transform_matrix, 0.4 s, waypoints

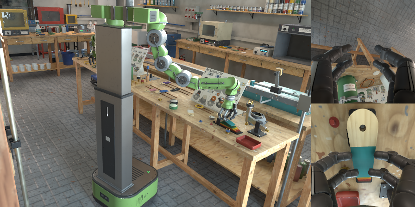R 266 -673 868, 1 -1 -100, 96 -28 1, 37, tips 18 -26 130, 18 27 130, -18 17 127, -18 -17 127. L 214 609 1020, 10 29 -95, -8 95 29, 44, tips 18 30 146, 18 -30 146, -18 -30 147, -18 30 146. Base. Camera -1259 -1253 1574, 74 57 -37, 63 -78 5
right matrix: 0.283 0.959 0.010 0.266 0.959 -0.283 -0.008 -0.673 -0.005 0.012 -1.000 0.868; gripper: 0.037; thumb: 0.018 -0.026 0.130; index: 0.018 0.027 0.130; middle: -0.018 0.017 0.127; ring: -0.018 -0.017 0.127
left matrix: -0.992 -0.083 0.097 0.214 -0.051 0.954 0.294 0.609 -0.117 0.286 -0.951 1.020; gripper: 0.044; thumb: 0.018 0.030 0.146; index: 0.018 -0.030 0.146; middle: -0.018 -0.030 0.147; ring: -0.018 0.030 0.146
base: 0.000 0.000 0.000

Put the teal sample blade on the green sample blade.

right matrix: 0.281 0.960 0.009 0.266 0.960 -0.281 -0.014 -0.673 -0.011 0.012 -1.000 0.845; gripper: 0.022; thumb: 0.018 -0.025 0.129; index: 0.018 0.024 0.129; middle: -0.018 0.015 0.126; ring: -0.018 -0.015 0.126
left matrix: -0.992 -0.083 0.097 0.214 -0.051 0.954 0.294 0.608 -0.117 0.287 -0.951 1.021; middle: -0.018 -0.031 0.147
